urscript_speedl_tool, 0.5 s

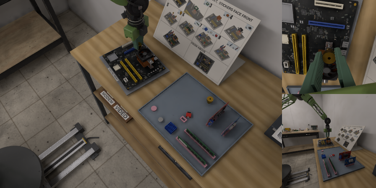R -68 766 740, -1 100 0, 59 0 81, 24. Base. Camera 850, -6 84 53, 100 8 0

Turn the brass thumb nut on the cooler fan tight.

speedl(in_tool([0.000, 0.000, 0.000, -0.01, 0.00, 1.53]), a=5)
rq_move(254)
set_base([0.000, 0.000, 0.000])
